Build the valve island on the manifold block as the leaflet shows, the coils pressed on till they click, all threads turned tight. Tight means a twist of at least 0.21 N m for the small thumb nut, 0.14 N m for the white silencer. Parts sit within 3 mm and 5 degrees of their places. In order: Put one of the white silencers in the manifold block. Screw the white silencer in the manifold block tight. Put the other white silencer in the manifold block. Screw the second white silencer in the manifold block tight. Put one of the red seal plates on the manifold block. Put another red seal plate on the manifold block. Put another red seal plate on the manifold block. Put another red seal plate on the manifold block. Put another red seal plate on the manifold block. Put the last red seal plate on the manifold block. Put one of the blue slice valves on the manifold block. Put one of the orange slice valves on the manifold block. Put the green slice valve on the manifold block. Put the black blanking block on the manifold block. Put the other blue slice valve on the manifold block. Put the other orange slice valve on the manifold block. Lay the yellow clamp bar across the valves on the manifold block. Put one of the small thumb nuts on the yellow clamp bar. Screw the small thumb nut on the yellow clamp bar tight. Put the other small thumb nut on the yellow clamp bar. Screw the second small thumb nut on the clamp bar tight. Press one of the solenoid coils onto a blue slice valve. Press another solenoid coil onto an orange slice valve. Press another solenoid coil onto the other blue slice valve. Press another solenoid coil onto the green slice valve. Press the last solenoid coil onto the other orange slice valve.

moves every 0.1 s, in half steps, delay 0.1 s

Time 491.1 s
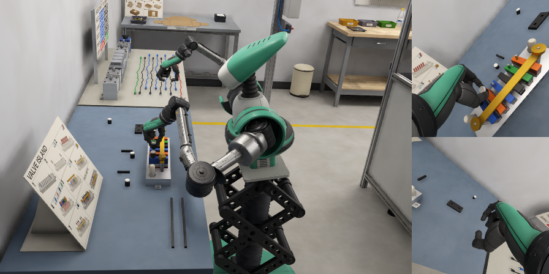C526 R465666745500600500400500491016t517525606i517568608m507544574r490540566l479539559e556661776 L460692628498600503596502473004t521468624i516443625m507455563r490457556l478458551e507681546

L500524497t500461480
L498524496
L500510500
L501508501
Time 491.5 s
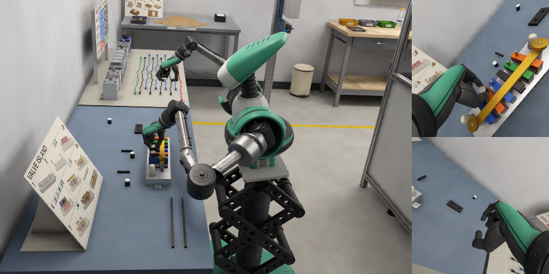C526 R464667745500600500400500491016t517525606i517568608m507544574r490540566l479539559e556661775 L459696627499600503596501473004t520468624i516443625m507455563r490457556l478458551e508682545

L501510501t499461479i508538476
L500514500
L500516500
L500520500
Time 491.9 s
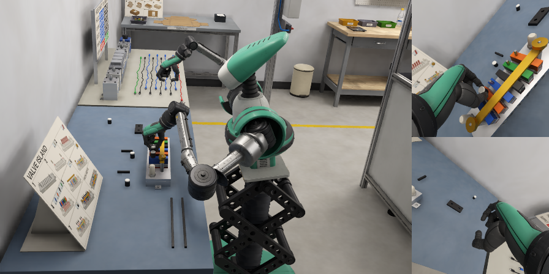C526 R465666745500600500400500491016t517525606i517568608m507544574r490540566l479539559e556661775 L460696627499600503596502473004t519468624i516442625m507455563r490457556l478458551e508683545

L500524500
L497500500500500500500t502461480
L497500500
hold
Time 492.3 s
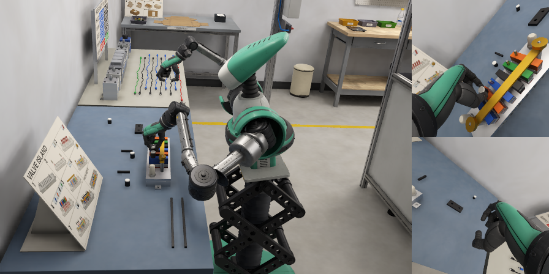C526 R465667745500600500400500491016t517525606i517568608m507544574r490540566l479539559e556661775 L460696628498600503596502473004t519468623i516442625m507455563r490457556l478458551e509683545

hold
L499504501499500499500
hold
L499500501500500500500
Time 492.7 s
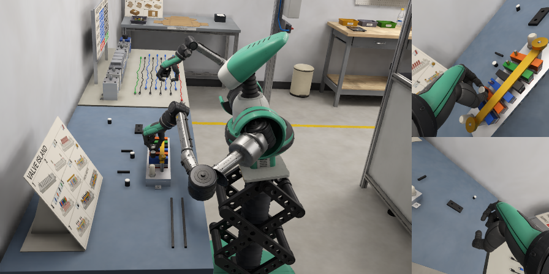C526 R465666745500600500400500491016t517525606i517568608m507544574r490540566l479539559e556661776 L460696628499600503596502473004t519468624i516442625m507455563r490457556l478458551e508683545

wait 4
L500500500
hold
hold
hold
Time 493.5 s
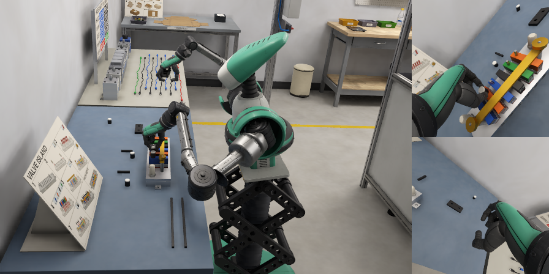C526 R464667745500600500400500491016t517525606i517568608m507544574r490540566l479539559e556661776 L460696627498600503596502473004t519468624i516442625m507455563r490457556l478458551e509683545

Lt501473489i505527487
L499502501t500493498i501507498
L499504501500502497500t500501500i500499500
Lt500501500i500498500
Lt500501500i500498500
Lt500501500i500498500
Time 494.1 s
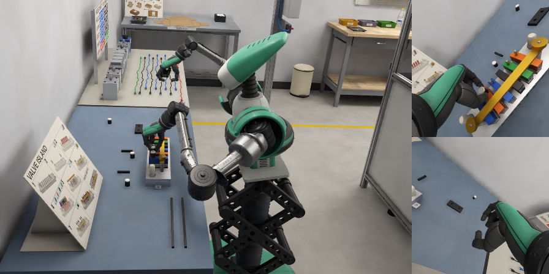C526 R464666745500600500400500491016t517525606i517568608m507544574r490540566l479539559e556661776 L460696628499600503596502473008t519471624i516440625m507455563r490457556l478458551e508683545

Lt499505500i499493500m500500502r500501502l500501501
Lt497507500i499491500m500503504r500501504l501502505
Lt497505500m500501507l500501503
Lt498501500m500500504r500501506l501501505
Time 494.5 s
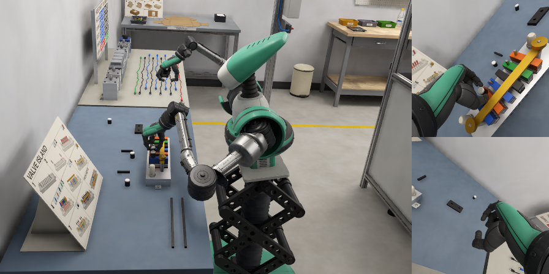C526 R464667745500600500400500491016t517525606i517568608m507544574r490540566l479539559e556661776 L459697628500600503596501473015t517475624i515434625m507456565r490458558l478459553e508683545

Lm500500506l500501504
Lm500500505r500501505
Lr500500502
Lr500500502l501500501
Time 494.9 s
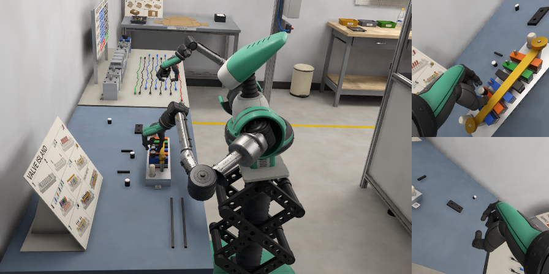C526 R464667745500600500400500491016t517525606i517568608m507544574r490540566l479539559e556661776 L459697628500600503596501473018t516476624i515430625m507457572r490460564l478461558e508683545

L500494500m499499501
L501478499
L498464496m500500501
L492462488
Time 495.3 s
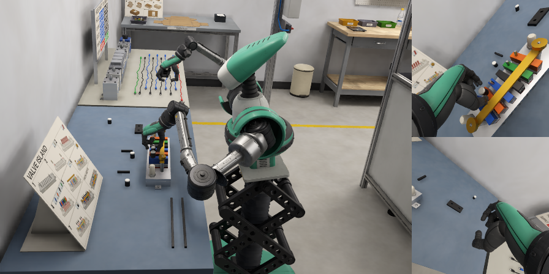C526 R464667745500600500400500491016t517525606i517568608m507544574r490540566l479539559e556661776 L460695627500600503596501473018t516476624i515430625m506456574r490460566l479461559e508682545

L483470474499498499500
L471486455
L463502439499498501500
L460526431499498501500
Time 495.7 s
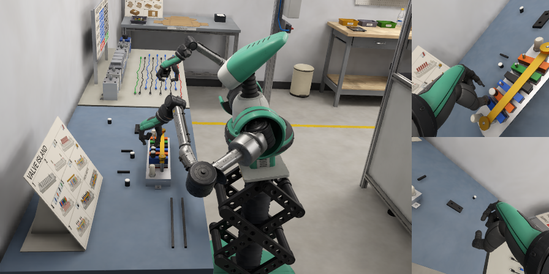C526 R464667745500600500400500491016t517525606i517568608m507544574r490540566l479539559e556661776 L456689622500600502596501474018t516476624i515430625m506457574r490460566l479461559e508680543

L458544430497498500500
L456556430
L457560431497498500500
L462558438
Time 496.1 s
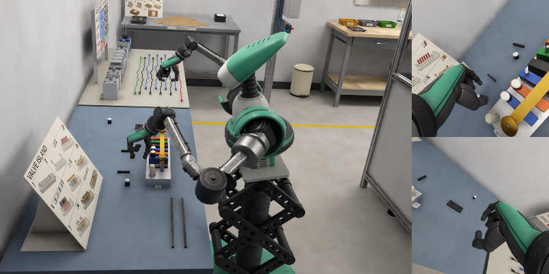C526 R464667745500600500400500491016t517525606i517568608m507544574r490540566l479539559e556661775 L447697608500600501597500474018t516476624i515430625m506457574r490460566l479461559e517681537

L469548448
L478536464500498500500
L488524478
L494512489
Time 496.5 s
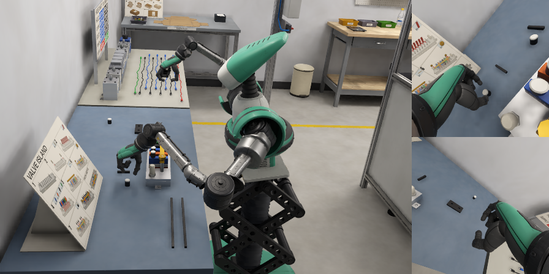C526 R464667745500600500400500491016t517525606i517568608m507544574r490540566l479539559e556661776 L440708597500600500597500476018t516476624i515430625m506457574r490460566l479461559e522683533

hold
hold
hold
hold
L499506501t499501500i500499500
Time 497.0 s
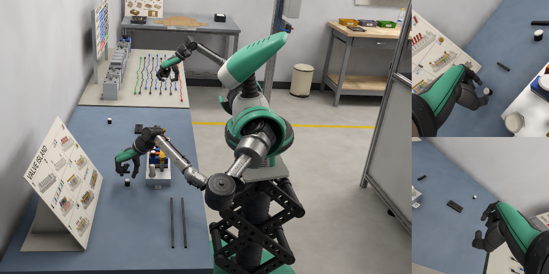C526 R464667745500600500400500491016t517525606i517568608m507544574r490540566l479539559e556661776 L439709595500600500597500476018t516476624i515430625m506457574r490460566l479461559e523684533

L499514501
L500522503
L500526500
L500524500
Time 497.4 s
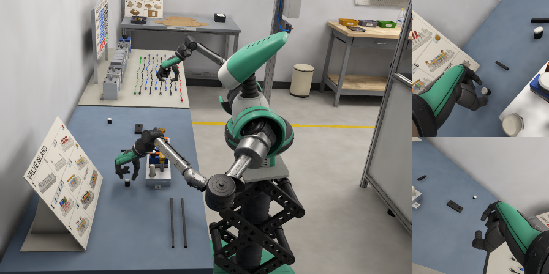C526 R464667745500600500400500491016t517525606i517568608m507544574r490540566l479539559e556661776 L439713596500600500597500476019t515477624i515429625m506457574r490460566l479461559e523684533

L500518500
L500508500
hold
hold
